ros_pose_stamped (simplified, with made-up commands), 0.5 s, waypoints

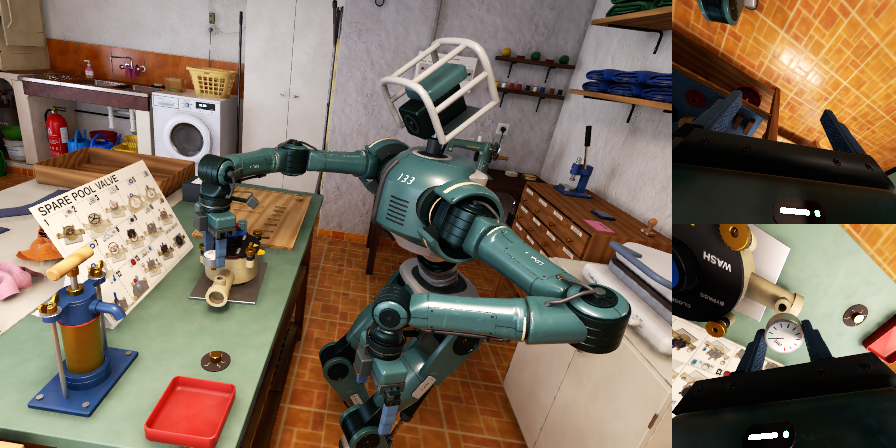R 564 39 971, 2 0 -100, -42 91 -1, 48. L 281 403 853, 0 0 -100, 0 100 0, 110. Base. Camera 571 916 1437, -29 -88 -38, -96 27 12
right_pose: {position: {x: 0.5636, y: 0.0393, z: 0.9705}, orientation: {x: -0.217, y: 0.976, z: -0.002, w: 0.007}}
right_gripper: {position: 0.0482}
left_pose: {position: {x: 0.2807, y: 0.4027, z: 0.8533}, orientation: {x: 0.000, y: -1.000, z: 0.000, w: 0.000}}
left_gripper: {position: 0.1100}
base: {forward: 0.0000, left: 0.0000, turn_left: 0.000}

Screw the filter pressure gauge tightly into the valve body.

right_pose: {position: {x: 0.5569, y: 0.0355, z: 0.9616}, orientation: {x: -0.217, y: 0.976, z: 0.000, w: 0.004}}
right_gripper: {position: 0.0370}
left_pose: {position: {x: 0.2805, y: 0.4026, z: 0.8535}, orientation: {x: 0.000, y: -1.000, z: 0.000, w: 0.000}}
base: {forward: 0.0000, left: -0.0002, turn_left: 0.000}
